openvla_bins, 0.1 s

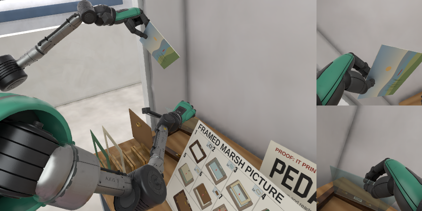R 109 44 1114, 23 35 91, 53 -83 19, 0, tips 15 40 124, 23 53 125, 6 52 125, -10 43 56, -22 42 51. L -43 -259 955, 54 55 63, -68 74 -6, 0, tips 15 -39 124, 23 -51 126, 5 -50 125, -10 -43 56, -22 -42 51. Base. Camera 714, -8 -88 -46

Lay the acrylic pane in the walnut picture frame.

127 127 130 128 128 128 0 128 128 128 128 128 128 128 128 128 128 128 128 128 128 128 128 128 128 128 128 128 0 128 128 128 128 128 128 128 128 128 128 128 128 128 128 128 128 128 128
